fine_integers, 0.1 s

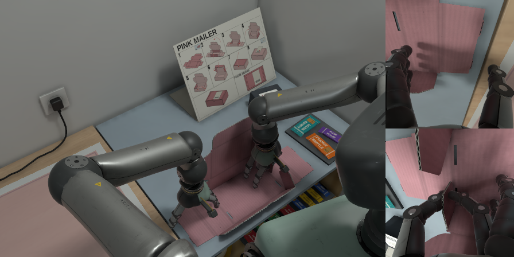R 547 -179 40, 10 -27 -96, -25 92 -29, 0, tips 0 -11 145, 23 79 144, 0 4 145, -23 78 145. L 471 114 47, 6 -5 -100, -24 97 -6, 126, tips 0 76 145, 23 -68 149, 0 -75 146, -23 -74 147. Base. Camera -78 323 1059, 63 -23 -74, -35 -94 0
54739,-17923,3963,-4125,30197,-4381,0,0,-1116,14460,2303,7857,14444,0,370,14470,-2303,7760,14503,47095,11374,4714,-3761,30613,-823,12610,0,7592,14474,2303,-6811,14863,0,-7458,14625,-2303,-7405,14655,0,0,0

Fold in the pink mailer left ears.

54808,-18035,3368,-4094,30206,-4579,0,0,1439,12954,2303,7736,14502,0,-2727,12471,-2303,7763,14498,46691,16339,4701,-3783,29976,-1119,12610,0,7556,14492,2303,-7331,14665,0,-7435,14635,-2303,-7408,14653,-6,14,2
